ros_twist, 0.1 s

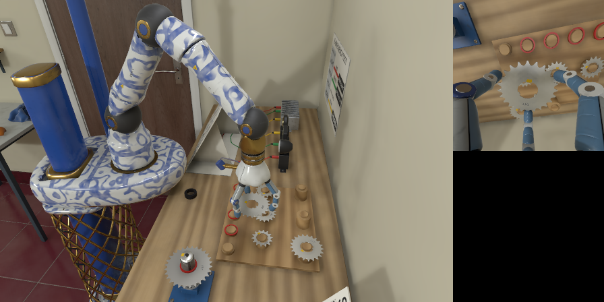R 455 -223 973, 1 0 -100, 75 66 1, 95, tips 0 -57 147, 48 27 147, -47 27 146. Base. Camera 403 -838 1553, -2 84 -55, 100 0 -3

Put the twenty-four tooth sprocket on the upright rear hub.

twist: {linear: {x: -0.175, y: -0.157, z: 0.036}, angular: {x: 0.01, y: 0.01, z: 0.23}}
gripper: {position: 0.080}
thumb: {thumb_x: 0.000, thumb_y: 0.000, thumb_z: 0.000}
index: {index_x: 0.000, index_y: 0.000, index_z: 0.000}
middle: {middle_x: 0.000, middle_y: 0.000, middle_z: 0.000}
cmd_vel: {linear: {x: 0.000, y: 0.000}, angular: {z: 0.00}}
